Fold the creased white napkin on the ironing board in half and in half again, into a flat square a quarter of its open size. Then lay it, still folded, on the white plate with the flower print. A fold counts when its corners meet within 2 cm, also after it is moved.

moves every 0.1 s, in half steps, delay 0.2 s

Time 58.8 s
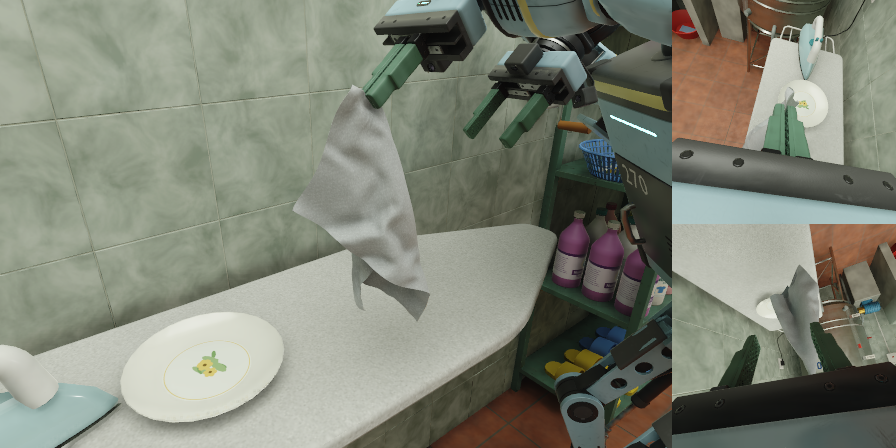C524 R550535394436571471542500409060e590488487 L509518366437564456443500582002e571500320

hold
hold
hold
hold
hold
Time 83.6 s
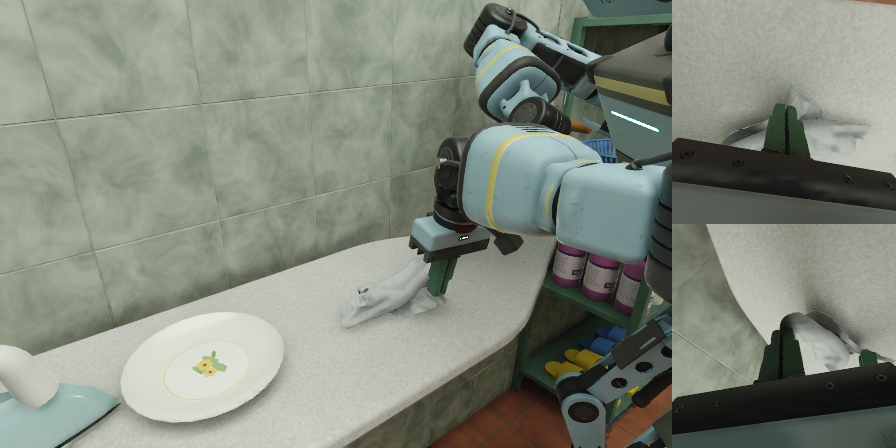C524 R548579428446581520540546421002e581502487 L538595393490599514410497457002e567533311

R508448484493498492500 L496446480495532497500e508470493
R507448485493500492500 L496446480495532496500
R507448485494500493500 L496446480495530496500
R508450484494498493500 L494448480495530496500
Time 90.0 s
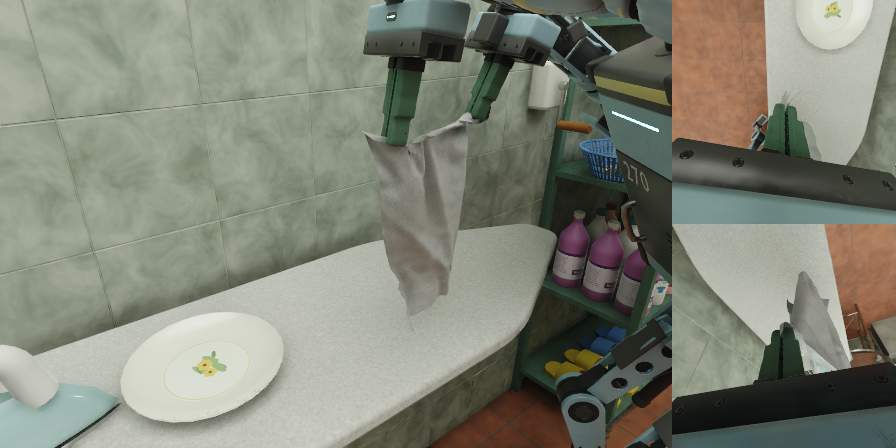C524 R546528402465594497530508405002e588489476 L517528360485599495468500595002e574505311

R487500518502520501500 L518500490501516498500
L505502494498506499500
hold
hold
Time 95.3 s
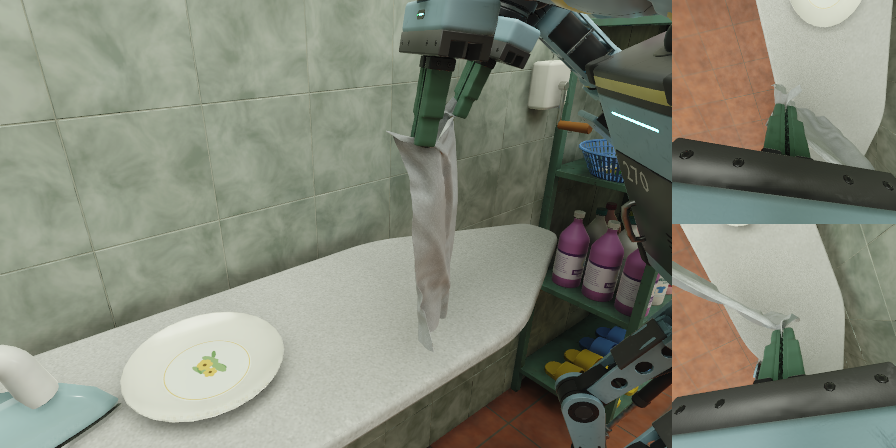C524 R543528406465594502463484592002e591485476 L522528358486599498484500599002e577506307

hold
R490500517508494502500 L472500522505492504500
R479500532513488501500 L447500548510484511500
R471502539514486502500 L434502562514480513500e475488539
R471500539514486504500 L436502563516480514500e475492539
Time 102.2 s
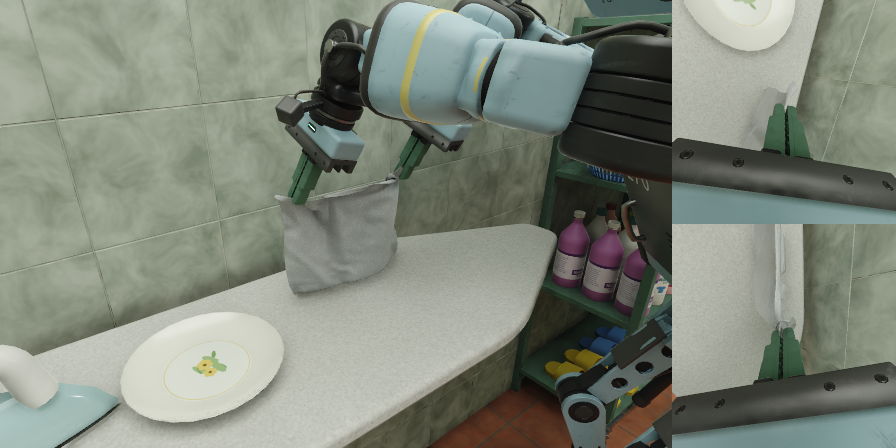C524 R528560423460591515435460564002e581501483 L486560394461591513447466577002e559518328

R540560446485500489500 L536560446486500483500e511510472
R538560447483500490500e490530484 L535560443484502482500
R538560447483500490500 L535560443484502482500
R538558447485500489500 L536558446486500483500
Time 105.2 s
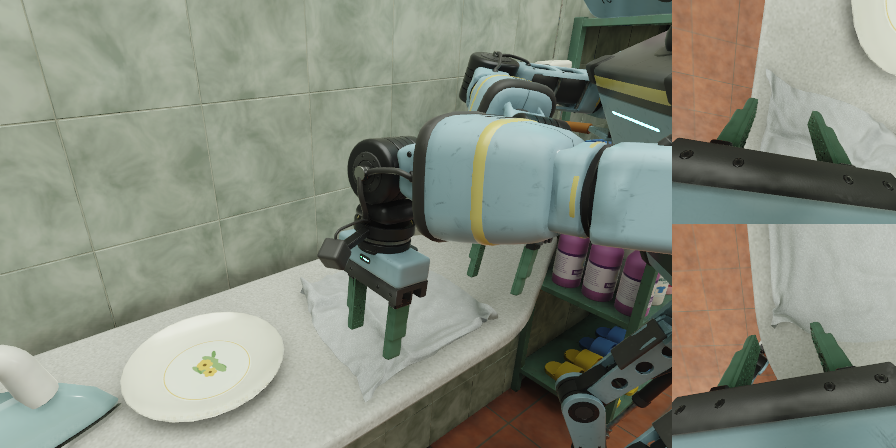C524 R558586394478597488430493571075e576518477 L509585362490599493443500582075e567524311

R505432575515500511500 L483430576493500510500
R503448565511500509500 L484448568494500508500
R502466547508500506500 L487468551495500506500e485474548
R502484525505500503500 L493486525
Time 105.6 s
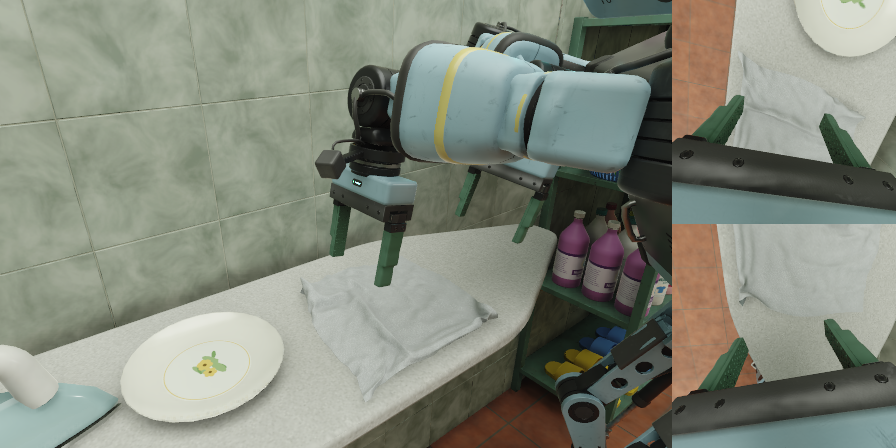C524 R559570410469595497431479569091e579506488 L505570377482598488443500582090e561517324

hold
hold
hold
R500522476495506497495 L488520530504500506500
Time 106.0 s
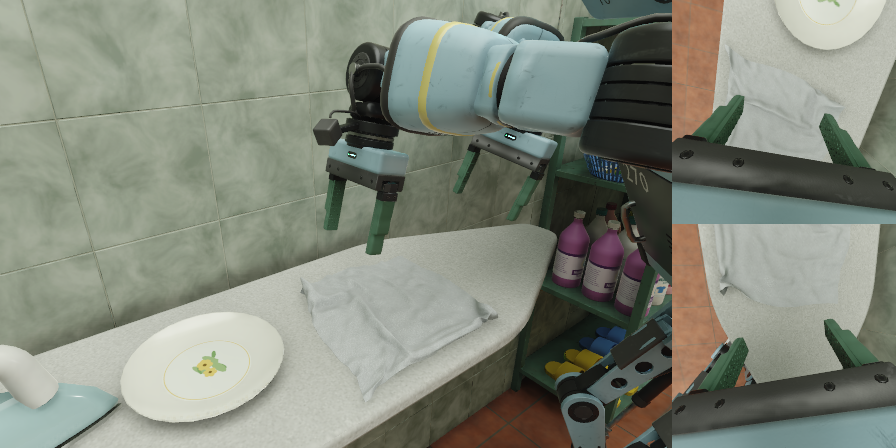C524 R559567415467594500431476569091e580505491 L504567382480597486443500582090e560515328

R501542450489512495491 L478542558506500511500
R500552438487512494500 L472554571507500514500
R499550440487512494500 L470550570507498514500
R501550441489514495500e491532452 L473548569507498514500
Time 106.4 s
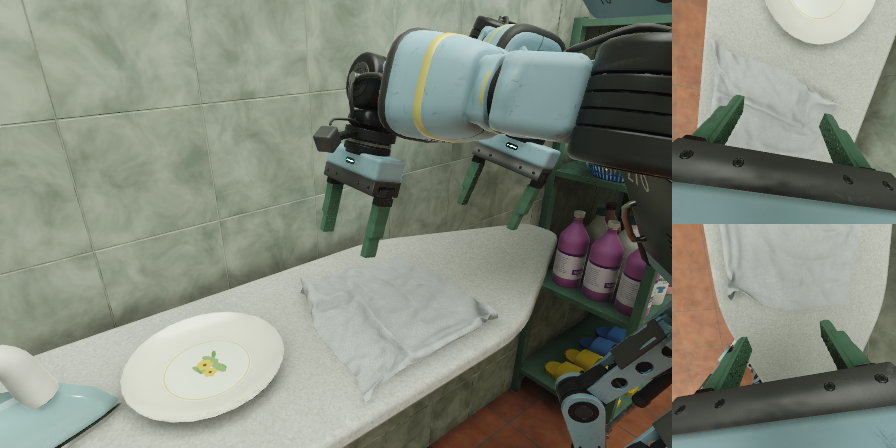C524 R559573408469595497435481574082e578510484 L501573390475596488443495582090e557518334

R502548444489512495500e494528451 L475546568507500514500
R502538453489510495500 L479540554506500511500
R500528467493508497500 L484530539505500509500
R500514480 L491512520
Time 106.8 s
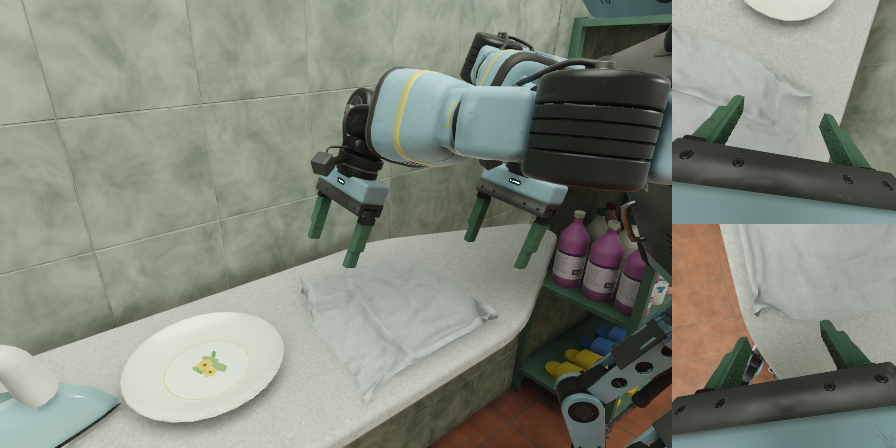C524 R559583395473596492441490580082e576517474 L495583405466594493444486581090e553524344

L499504506
hold
R499500502498500499500 L500500500
R499500502
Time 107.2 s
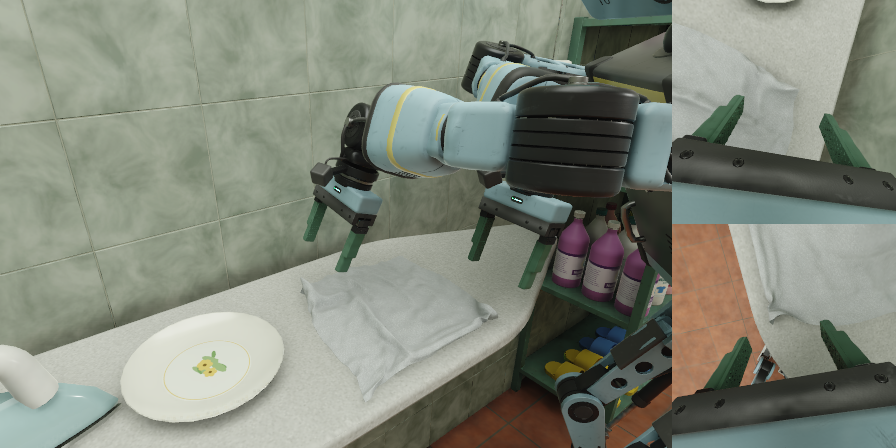C524 R559586392474596491444492582082e576518472 L493586408463593494444483581090e553525346

hold
L500502500500500500470
L494512499497500497500
L487522499494500493460
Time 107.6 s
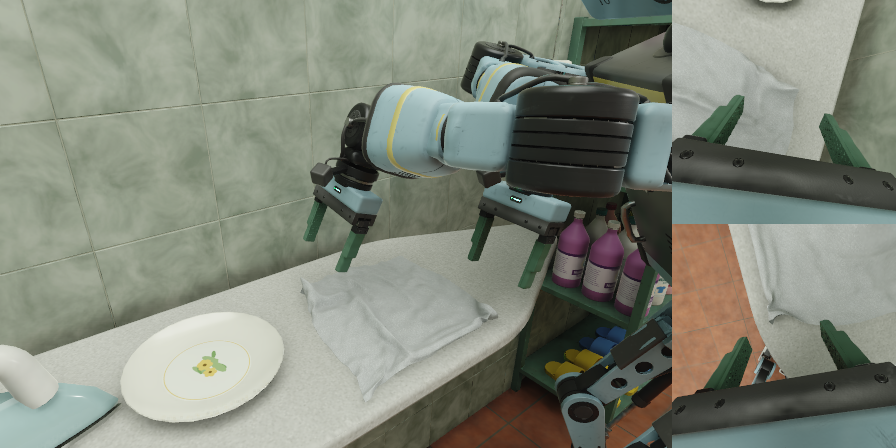C524 R559586392474596490444493582082e576519473 L493586408463593494444483581090e553525346

L485526500493500490460
L484526501493500490460e495510535
L487526500493500490460e498508532
L487524500493502492471
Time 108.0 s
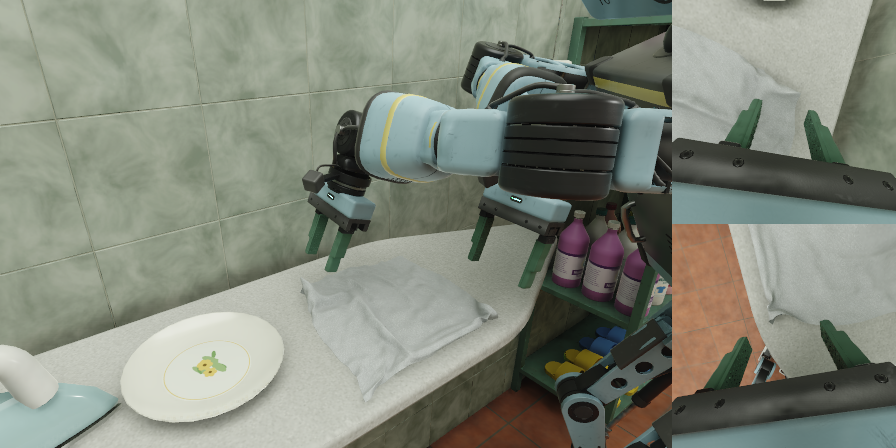C524 R559586392474596490444493582082e576518473 L490591408469595490443490581029e552528352

L485526500493502492500
L485528500495500491500
L487520500496500494500
L493516501496500494500
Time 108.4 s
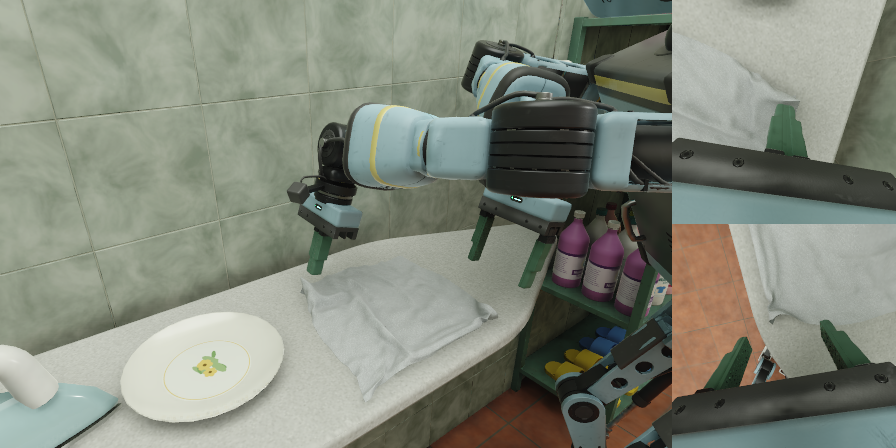C524 R559586392474596490444493582082e576518473 L487596408474596486443497582000e551531359

L496522498
L498530499
L498530499
L502522501
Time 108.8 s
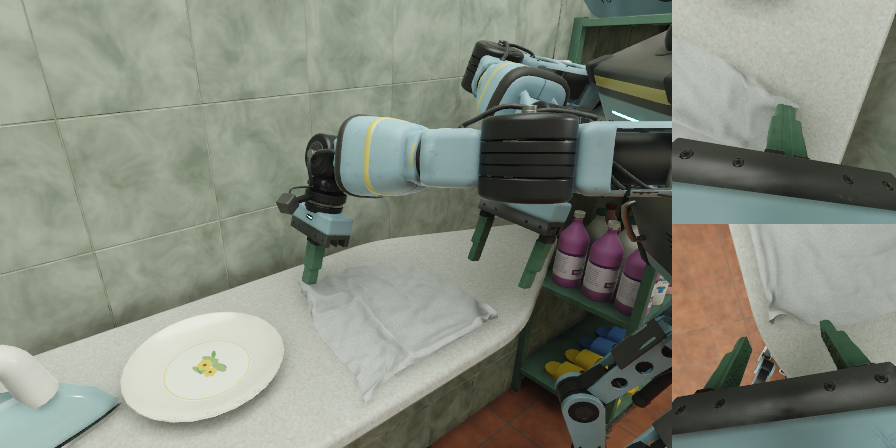C524 R559586392474596490444493582082e576518473 L486600408478596484443500582000e551535362

L517510506
L533504511
L538506513
L540506514
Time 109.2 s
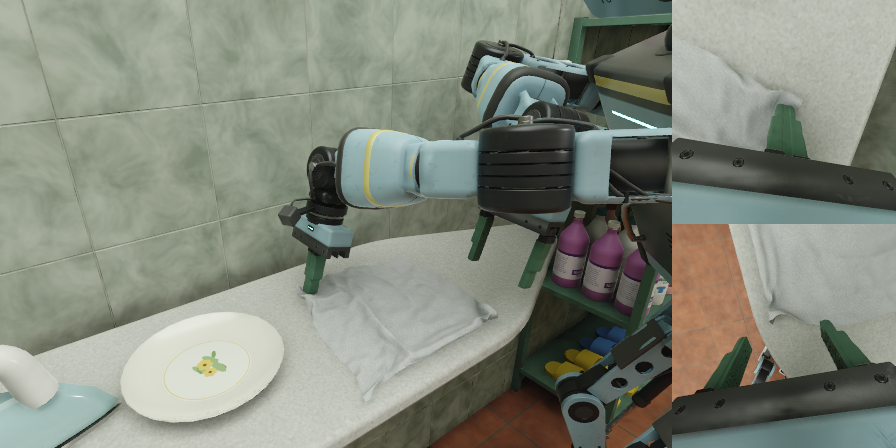C524 R559586392474596490444493582082e576518473 L488604409477596484443500582000e551536361

L542506513
L544506514e501486489
L543506516e502486492
L542506515e501492494
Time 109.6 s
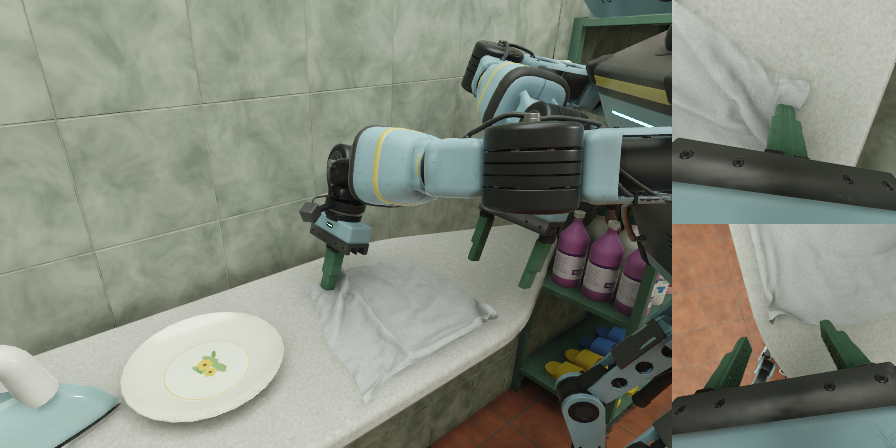C524 R559586392474596490444493582082e576518473 L496604412477596484443500582000e551534358

L542504513e499500493
L541504512e500502491
L527506508e501502494
hold
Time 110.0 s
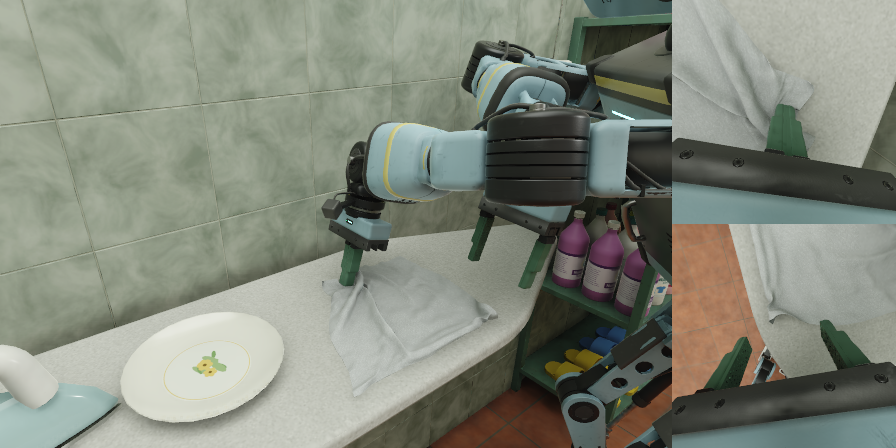C524 R559586392474596490444493582082e576519473 L504604415477596484443500582000e551532356

hold
hold
L515504491
L527502484500500500500
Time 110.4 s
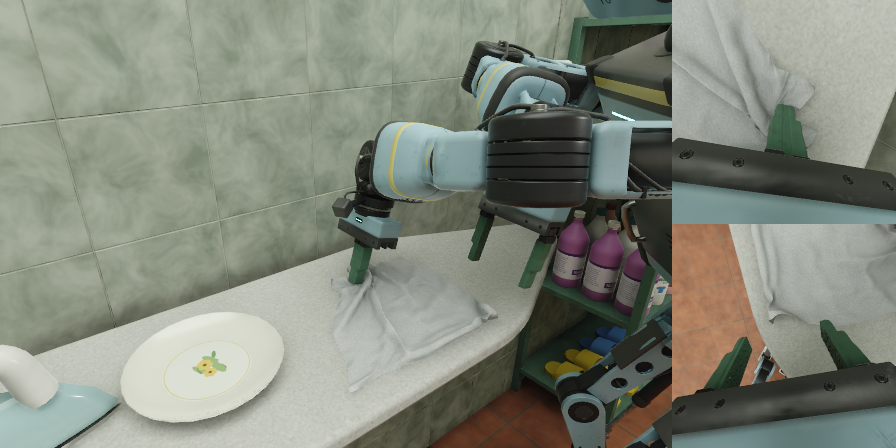C524 R559586392474596490444493582082e576518473 L506604415477596484443500582000e551532356

L518488484
L500472491
L477452498
L462448500
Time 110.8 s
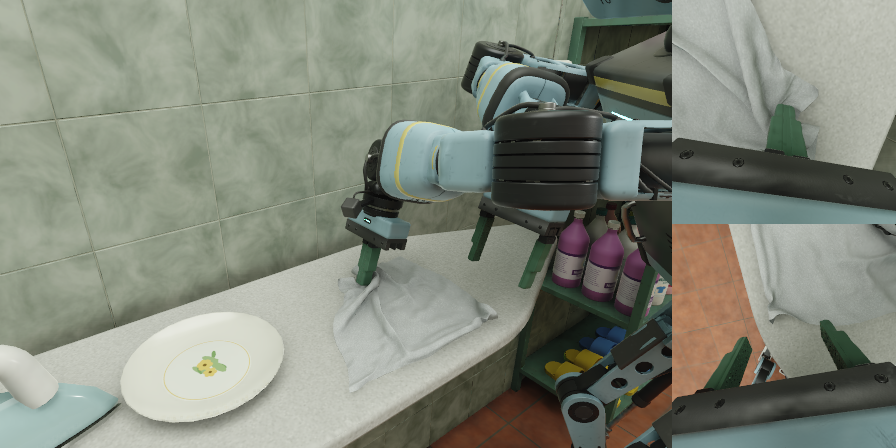C524 R559586392474596490444493582082e576518473 L509600413477596484443500582000e551531352

L473464501
L489488499
hold
hold
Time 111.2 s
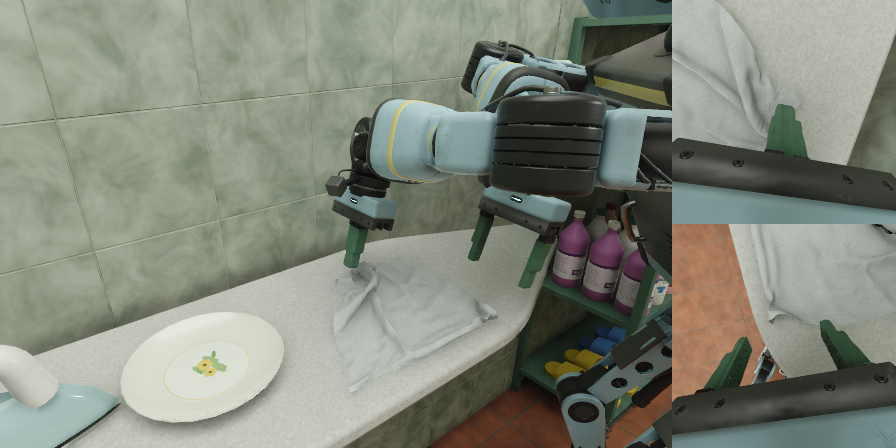C524 R559586392474596490444493582082e576518473 L504594413477596484443500582000e552528354

L487522499e499508506
L476542495e498518514
L480544495
L492532498
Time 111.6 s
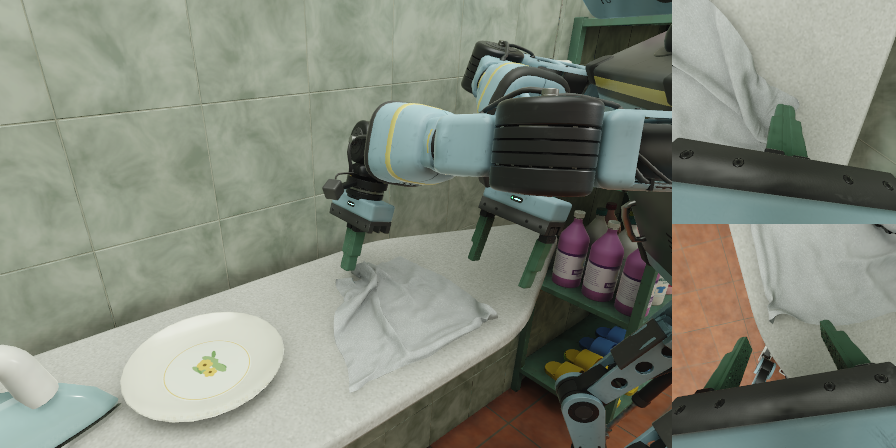C524 R559586392474596490444493582082e576518473 L501598412477596484443500582000e551530355

L500526500
L498520499
L486512498
L469506495
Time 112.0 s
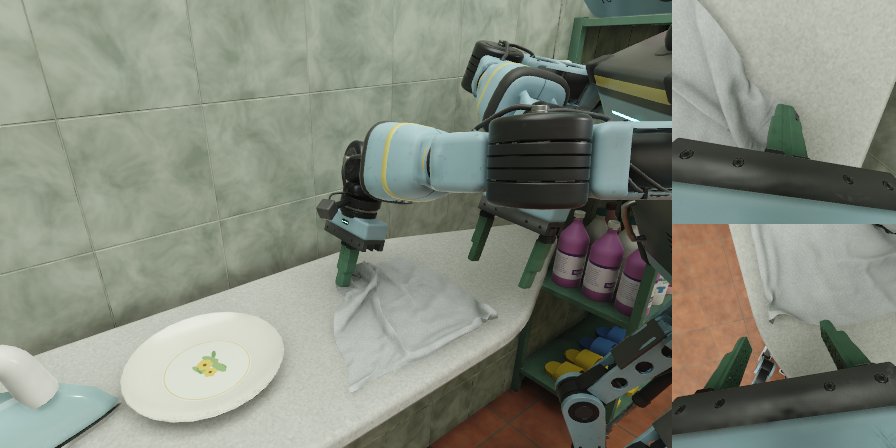C524 R559586392474596490444493582082e576518473 L500604412477596484443500582000e551533356

L455506492
L446506488
L443506485
L442506482
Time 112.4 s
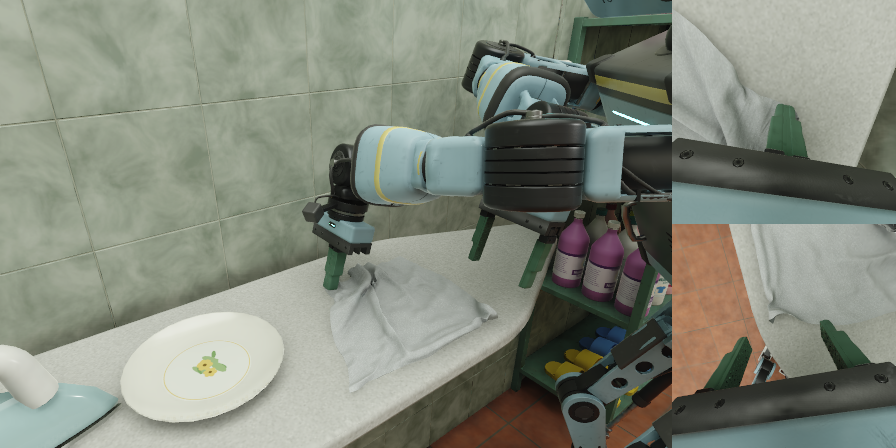C524 R559586392474596490444493582082e576518473 L492604411477596485443500582000e551535360

L441506479498500499500
L442506478
L452506480e505510542
L473506487e504500524
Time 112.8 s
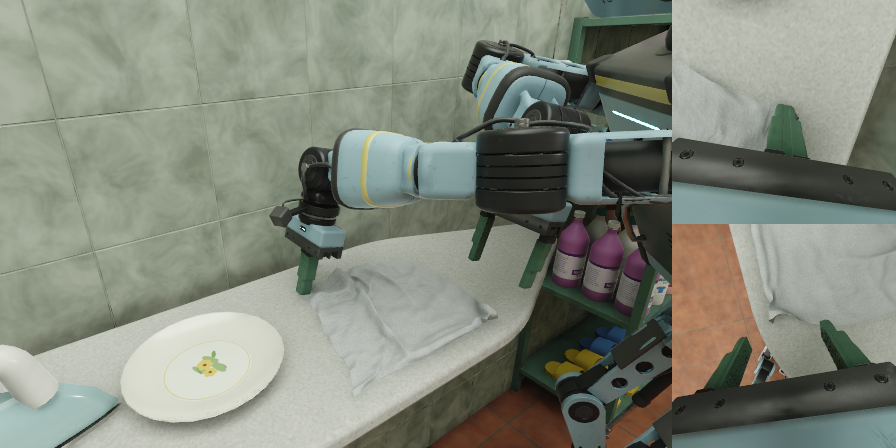C524 R559586392474596490444493582082e576518473 L480604407478596484443501582000e552538368

hold
L495506496
hold
hold
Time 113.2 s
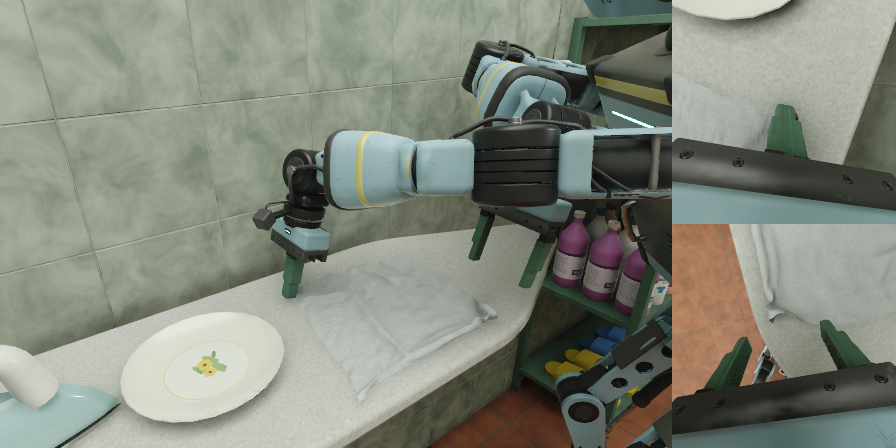C524 R559586392474596490444493582082e576518473 L477604406478596484443500582000e552538371

L489506495501500507500
L484504492505500513500
L480504491506498516500
L480504491504498515500
L482504492504500515500
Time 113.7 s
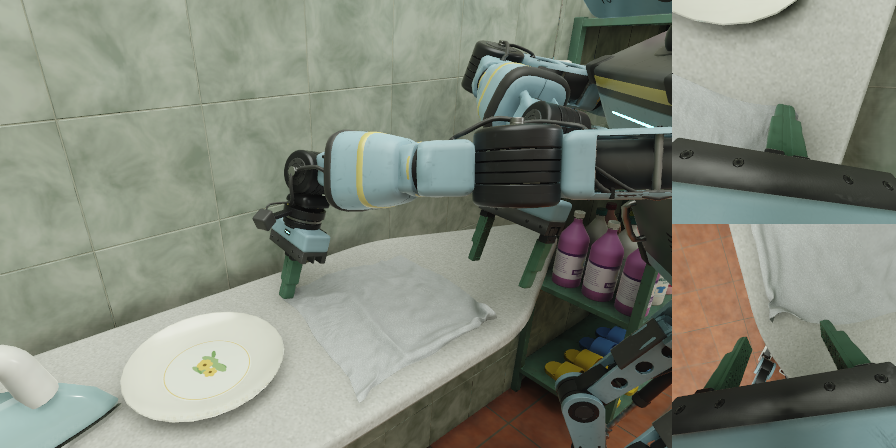C524 R559586392474596490444493582082e576518473 L475603405472595486443495582000e551537367

L484502492504500515500
L488492492
L495480496503500503500
L507454494
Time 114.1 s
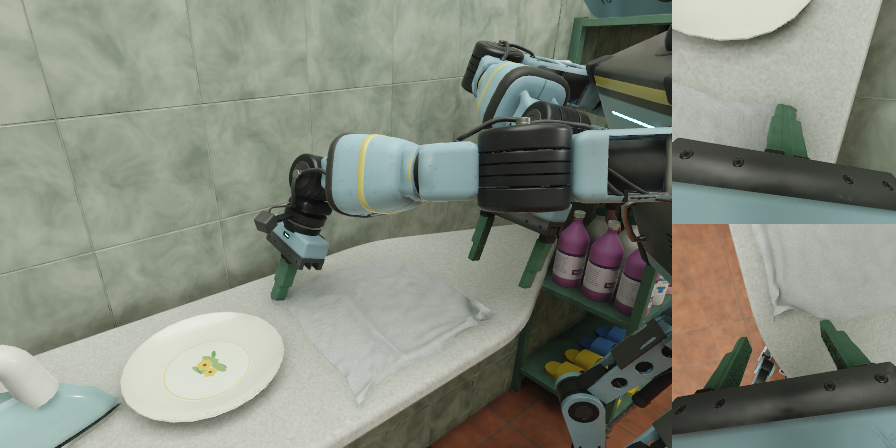C524 R559586392474596490444493582082e576518473 L472603404463592489444487582000e551537362

L524434487501500498500
L541424473498500490500
L553426463496502480500e509444451
L539452474e504462471
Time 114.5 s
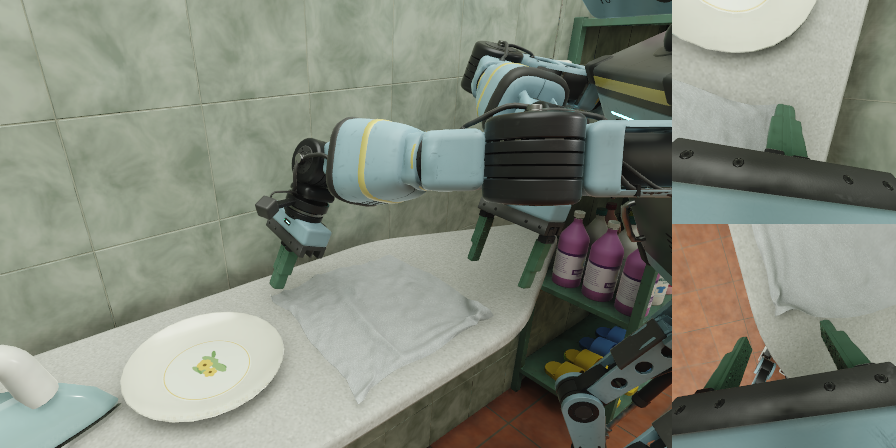C524 R559586392474596490444493582082e576518473 L475593401463592489444487582000e551529354

R500500500 L516484490499500493500
hold
hold
L500500500
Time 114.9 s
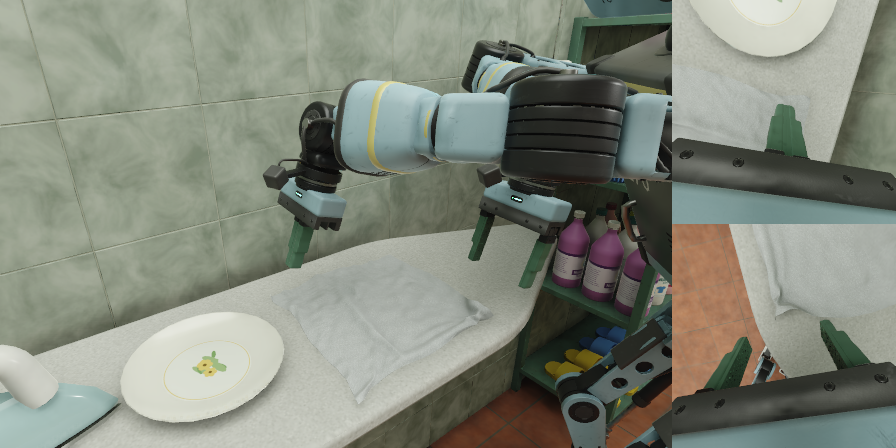C524 R559586392474596490444493582082e576518473 L481584397471595488443493582000e552524350

hold
R495502496499500502483 L511502481500500500511
R486508491 L532508444499500497500
R480510486497500503473 L548514414500500496519
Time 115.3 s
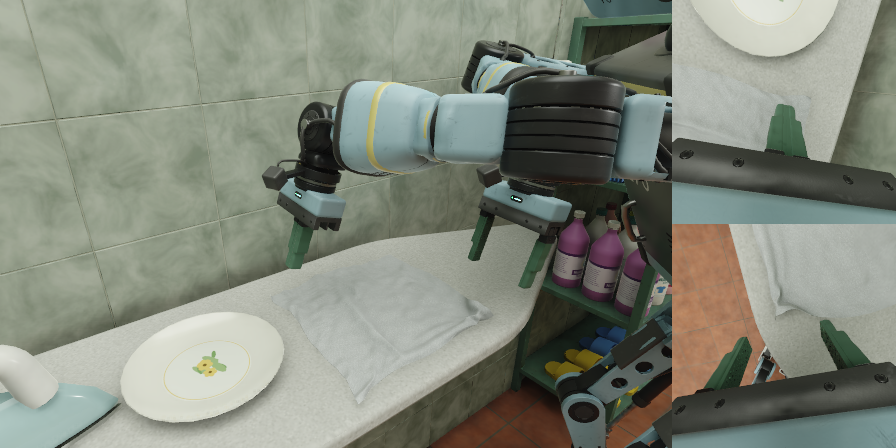C524 R559586392474596490444493582076e576518472 L482585396471595488443493582002e553524348

R477512483495500502500e495526496 L554514406503500495500
R476512485495500502484e495534496 L554514411503500495511e535496400
R477510487497500503500e496532494 L554514412501500494500e539498410
R478508485497500503500e497528492 L554514411e546500414
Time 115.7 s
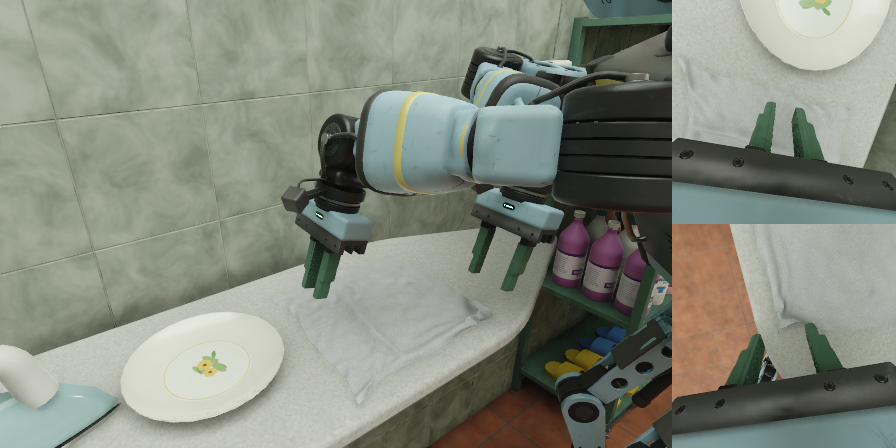C524 R554589389472595487444495582035e576523471 L493588377474596489443494582032e559523326

R479512484497500503500e498528490 L555518409498500495500
R481510485497500503500e499526493 L548514419501500494500
R485508489497500503500e499526497 L537508440
R489506495e499520497 L524506463
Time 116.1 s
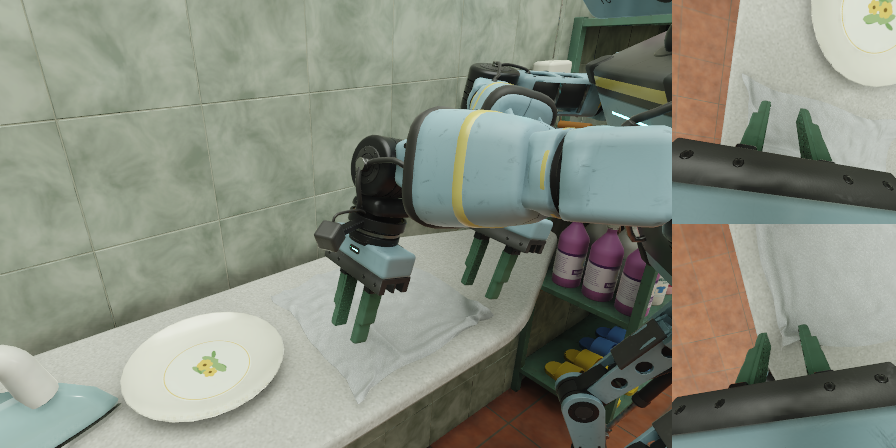C524 R550591385471594485444496583034e575529469 L505590358477597489443496582032e569524309

L509504484499500497500
hold
hold
hold
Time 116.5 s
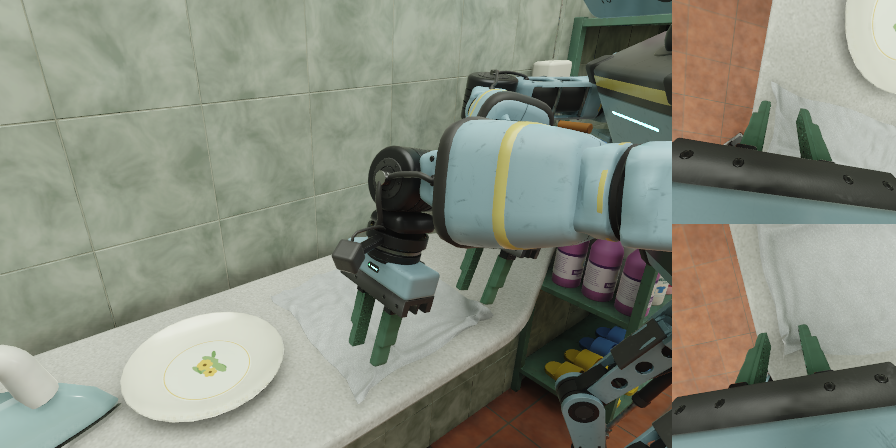C524 R549591385470594484444496583034e575532469 L508591353478597489443496582032e573525305

L500500500
R502502501 L500504500
R513518506 L501520498
R524536511 L502538496
R520546509 L503548495
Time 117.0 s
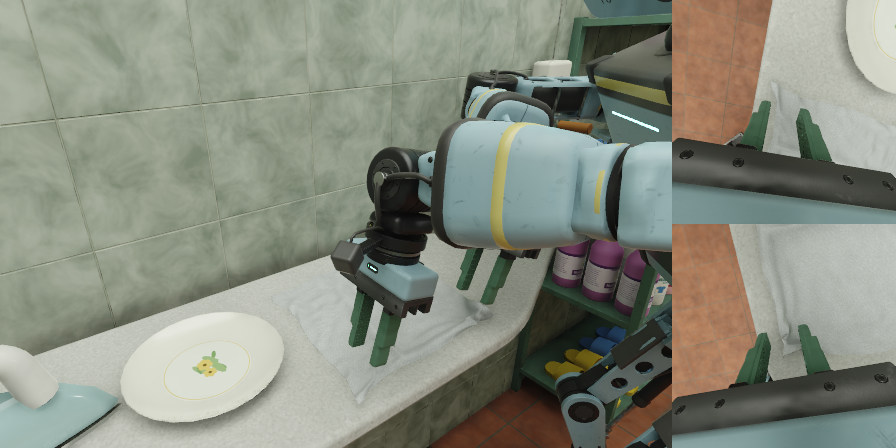C524 R550593385470594484444496583034e575532470 L508593353478597489443497582032e573525305

R514550504498498499500 L501548498
R506544501 L501540498
R502532501 L500530500
R500516500 L500516500
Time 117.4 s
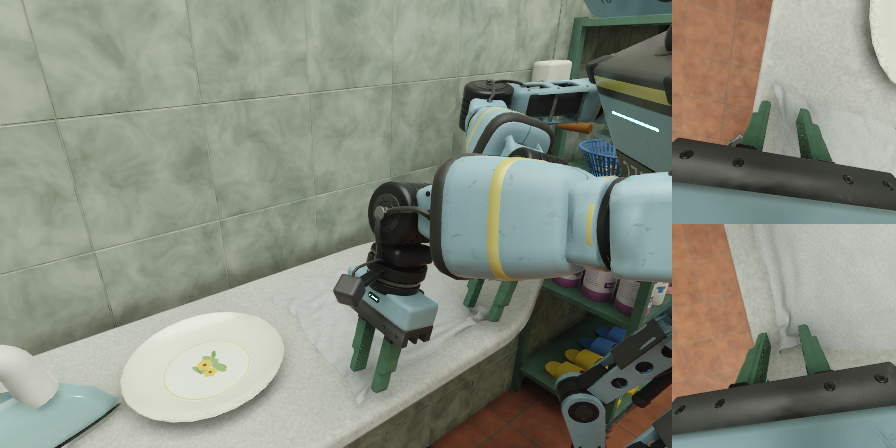C524 R553603387470594483443497582034e575537471 L508603353479597489443497582032e572529305

R500512500502500501497
R500512500501500498497
hold
hold
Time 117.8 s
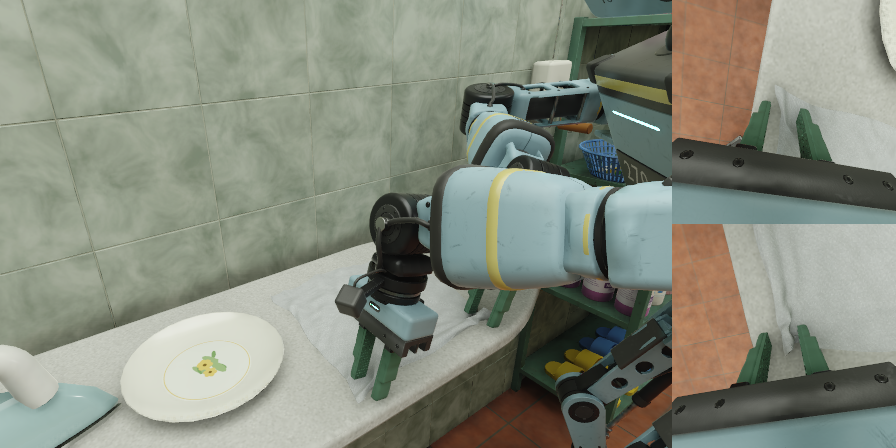C524 R553603386470594483443497582032e575538471 L508604353478597489443497582032e572530305

hold
R497512505503500499492 L498506504500500500492
R494510508503500499484 L495506506500500500484
R494510508 L493506510
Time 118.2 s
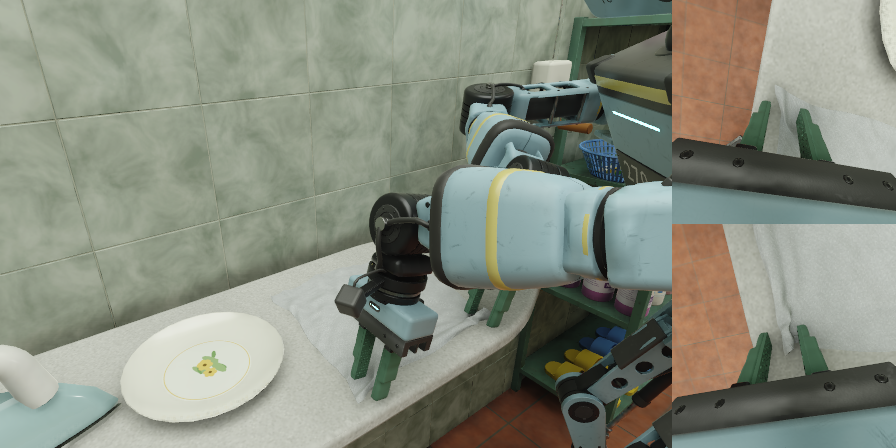C524 R552603387469594484443496582018e575538471 L508604353478597489443497582018e571530305

R495510506499500497492 L495506506501500498492
R493510510 L494506508
R495512506 L495506506500500500495
R493512510 L492506507
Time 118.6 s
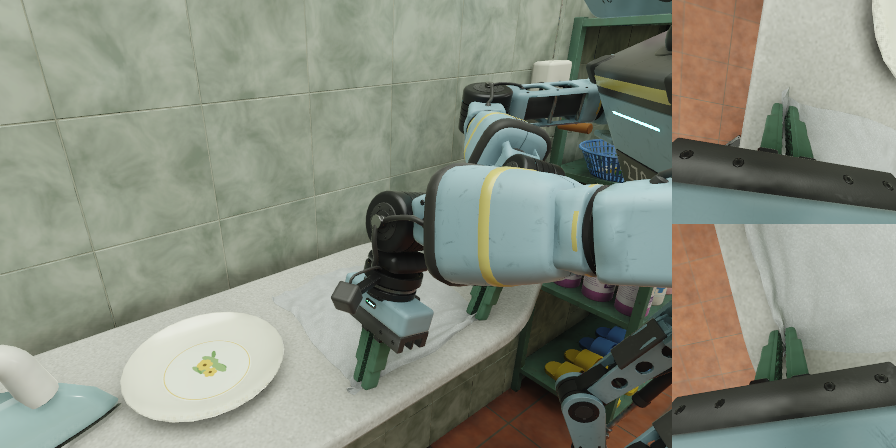C524 R552603388470594483443497582007e575538473 L507604355478597489443497582002e570530307

R491512511 L493508510
R491512511503502499495
R490506513 L495502506
R484482526503500497500 L485476522500500500500
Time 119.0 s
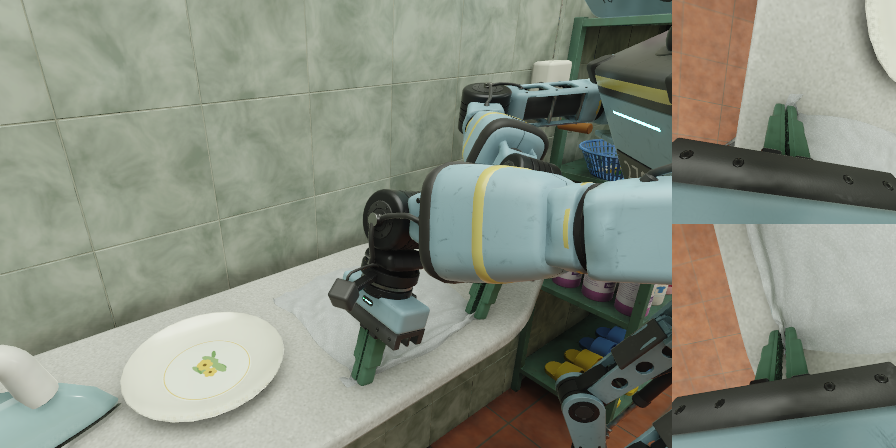C524 R551603389470594483443497582002e574538474 L506604356478597488443497582002e569530308

R472452542504500495500 L477446540497500501500e481470531
R469432548504500495500 L474428552497500503500
R474432547505500494500 L475430550497500503500
R473442545505502494500 L476440546497500503500
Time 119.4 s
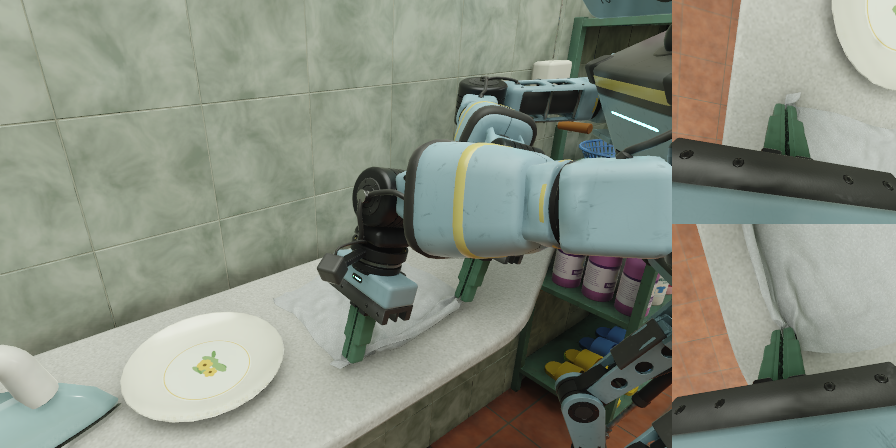C524 R546595396472595485443496582002e574532479 L502594363477596487443497582002e566525314

R472448542504502495500 L474448543
R483470527502500496500 L485470528
L495488511499500502500
R500500500
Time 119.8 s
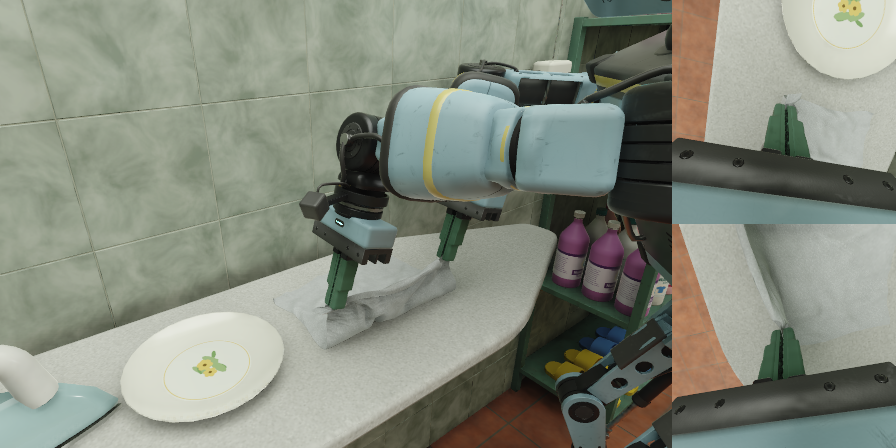C524 R541584405476596488443497582002e574527485 L497584372476596486443498582002e562521322

hold
hold
hold
Re502480496
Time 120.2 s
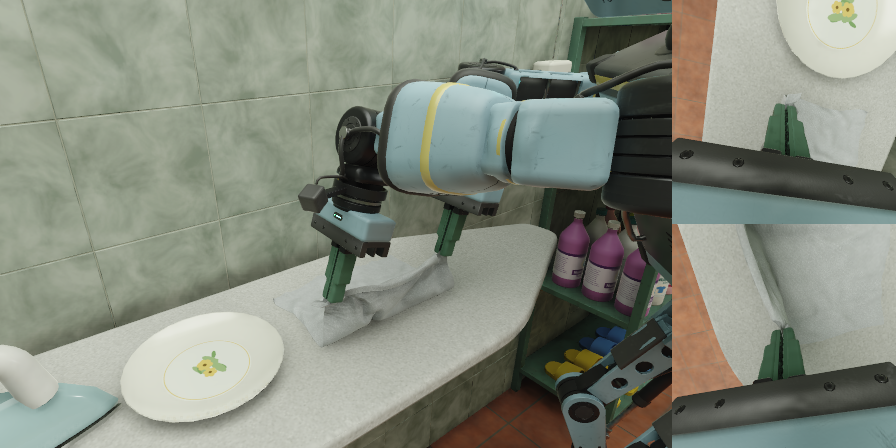C524 R541584405476596488443497582002e574527486 L497583372475596486443497582002e561521322

R501502498e505456494
Re509442486
Re511436485
Re515438481 Le499500502
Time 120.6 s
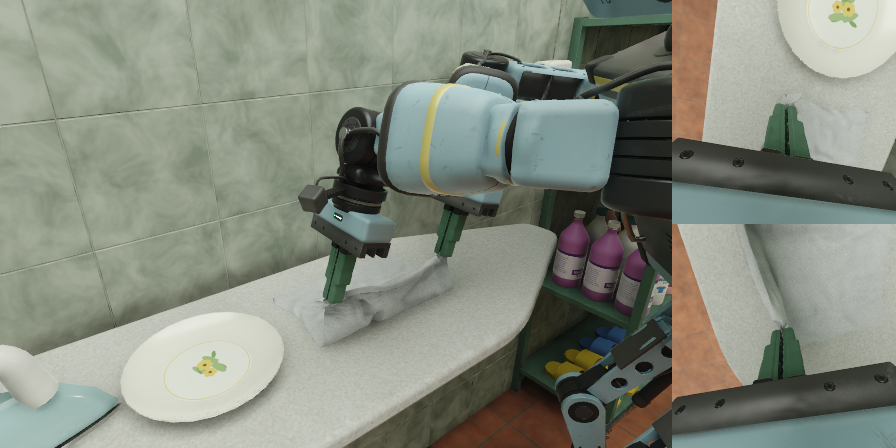C524 R541584404476596488443496582002e575519484 L497583372475596486443498582002e562521322

R502502501501500498500e517442477
Re520442472
R499500502e519452478
hold
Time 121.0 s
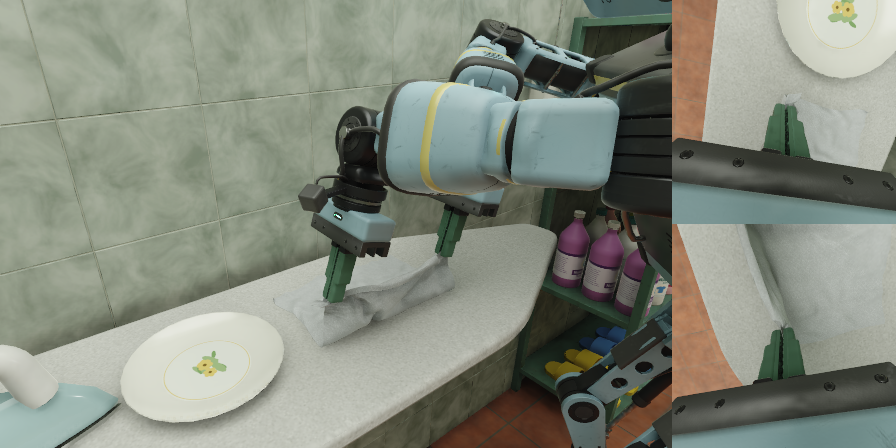C524 R541584404477596488444497583002e579506479 L497583372475596486443497582002e562521322

hold
hold
hold
hold
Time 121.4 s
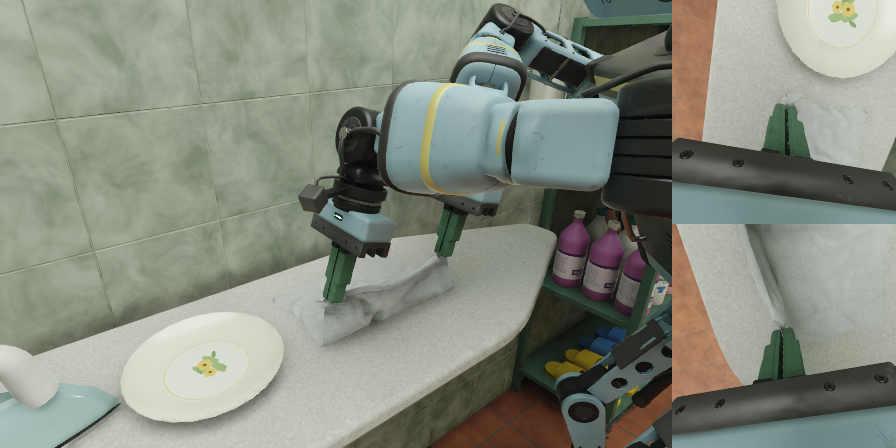C524 R541584405477596488444497583002e580503478 L497584372475596486443498582002e562521322

R489486519503500499500 L490486517
R476472537504500495500 L480472539497500501500e485480542
R468474551503500493500 L473474554495500502500
R470488550503500493500 L473486554497500503500
R481498531 L480498533
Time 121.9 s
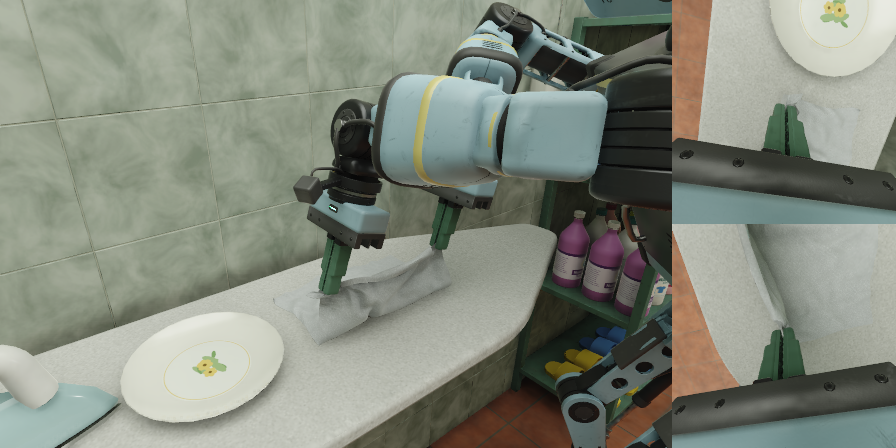C524 R538580410479597490443496582002e580503483 L494580377474595485443498582002e559519329

R493500510 L493500510499500502500
L501500498
hold
hold
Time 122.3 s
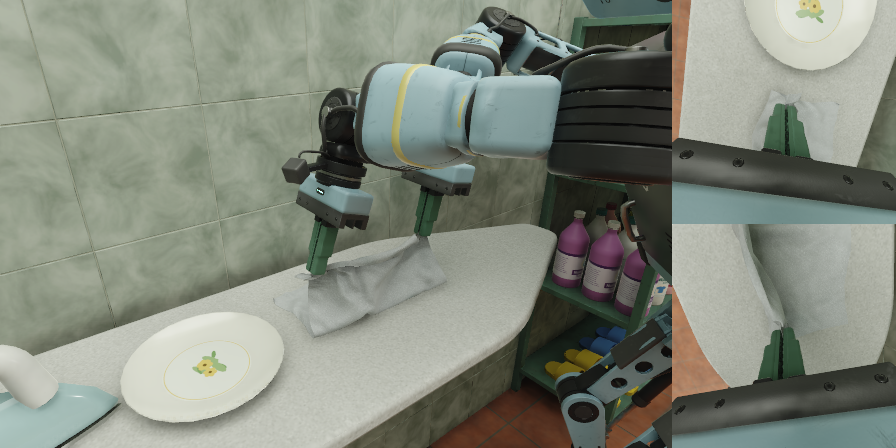C524 R535580415481598491443497582002e580504485 L491579383473595483443499582002e557519334

Re507484490
Re515466478
Re520458472
Re522458466 L500500500
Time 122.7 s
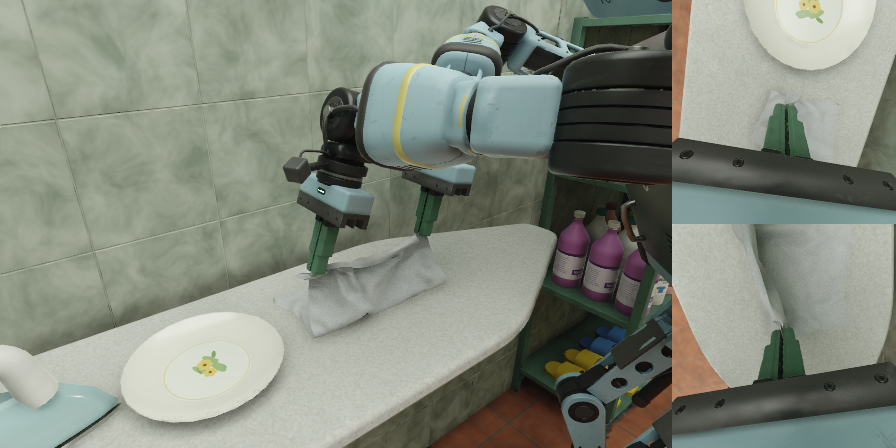C524 R535580415481598491443497582002e581501483 L491579383473595483443499582002e557519334

Re522462466
R499500502e521468470
Re513482482
hold
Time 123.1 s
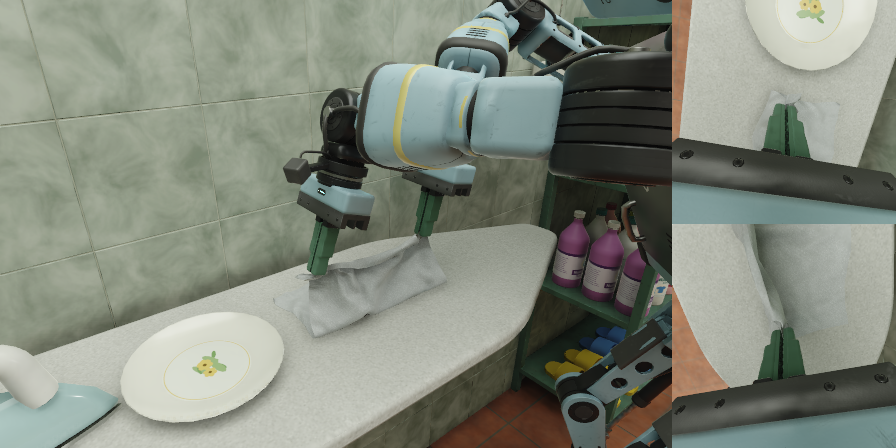C524 R535579415481598491443497582002e586492476 L491579382473595483443499582002e557519334

hold
hold
hold
hold
R486510526503500497500e485520522 L486510526
